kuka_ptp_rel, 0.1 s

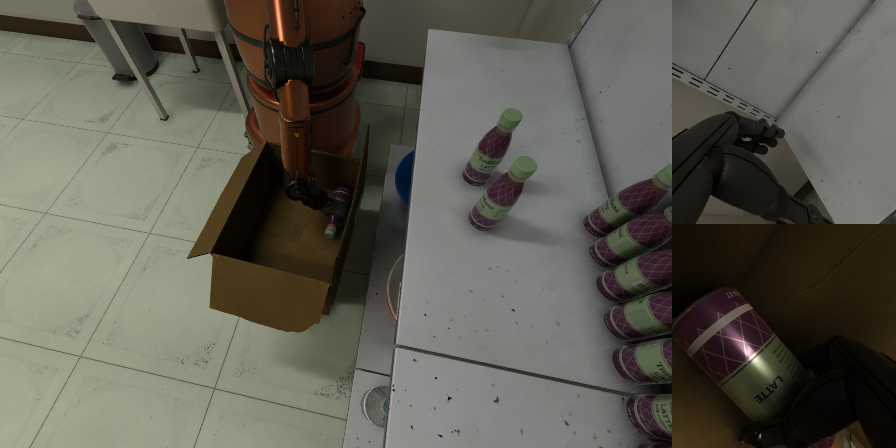R joints 74 113 -19 34 -85 -45 32, 226 -464 315, 4 9 -100, 100 0 4, 42, tips 15 3 104, 17 58 106, 3 56 105, -10 55 102. L joints -40 34 -4 122 92 -33 -69, 426 -45 890, 0 0 -100, -100 0 0, 81, tips 13 10 103, 18 -89 104, 3 -89 105, -11 -90 102. Torso joints 26. Camera 322 -978 1191, -10 48 -87, 98 20 0

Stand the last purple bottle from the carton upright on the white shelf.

R: PTP_REL {A1 0.00, A2 0.04, A3 -0.03, A4 -0.09, A5 -0.04, A6 0.01, A7 0.09}
R: GRIP(10.7)
R: SET_thumb({thumb_x 1.0, thumb_y 10.5, thumb_z -2.5})
R: SET_index({index_x 0.0, index_y -5.2, index_z -1.4})
R: SET_middle({middle_x 0.0, middle_y -2.5, middle_z -1.1})
